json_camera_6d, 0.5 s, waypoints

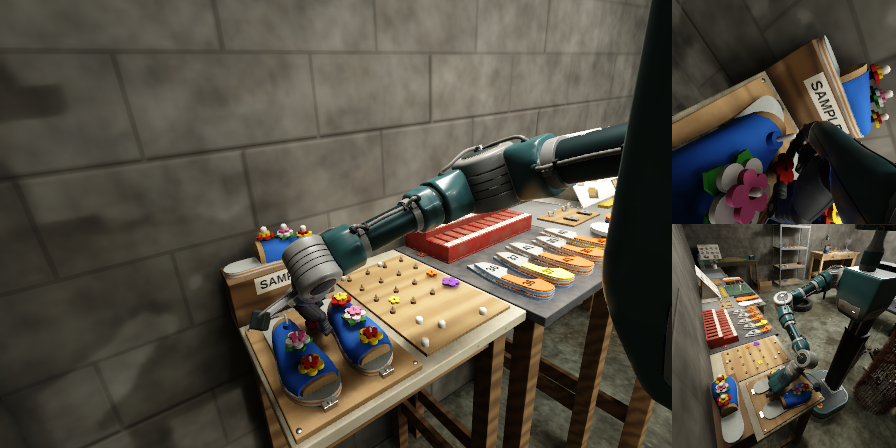R -39 204 619, 36 79 49, -62 -19 76, 20, tips 17 23 107, 17 72 107, 6 44 67, -10 41 59, -22 41 54. Base. Camera 419, -10 -94 -32
{"arm": {"position": [-0.039, 0.204, 0.619], "rotation": [-0.699, 0.582, -0.415, -0.615, -0.194, 0.764], "gripper": 0.020, "thumb": [0.017, 0.023, 0.107], "index": [0.017, 0.072, 0.107], "middle": [0.006, 0.044, 0.067], "ring": [-0.010, 0.041, 0.059], "little": [-0.022, 0.041, 0.054]}, "base": [0.000, 0.000, 0.000]}

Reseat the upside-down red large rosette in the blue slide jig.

{"arm": {"position": [-0.043, 0.168, 0.607], "rotation": [-0.699, 0.582, -0.415, -0.615, -0.193, 0.765], "gripper": 0.017, "thumb": [0.017, 0.025, 0.106], "index": [0.017, 0.070, 0.107], "middle": [0.006, 0.044, 0.067], "ring": [-0.010, 0.041, 0.059], "little": [-0.021, 0.041, 0.054]}, "base": [0.000, 0.000, 0.000]}
